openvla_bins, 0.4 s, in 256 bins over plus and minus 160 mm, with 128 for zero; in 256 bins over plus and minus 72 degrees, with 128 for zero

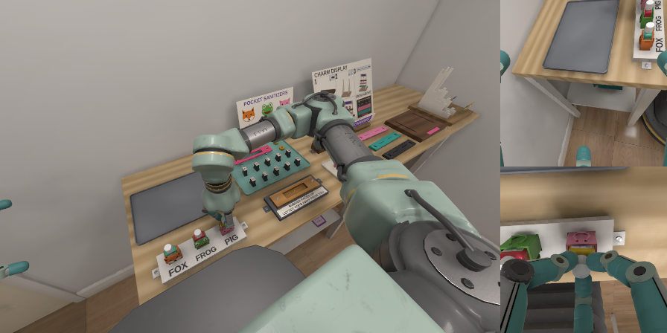R -72 144 538, 0 70 71, 100 4 -4, 12, tips 0 -15 146, 10 6 146, -14 8 146. L -461 154 359, 52 -6 85, 84 21 -50, 142, tips 0 82 147, 71 -41 147, -71 -41 147. Base. Camera 579, 0 -70 -72

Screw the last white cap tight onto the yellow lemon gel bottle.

129 129 128 128 189 191 0 127 127 129 129 128 129 129 128 127 128 128 128 128 128 128 255 128 128 128 128 128 128 128 128 128 128 128 128
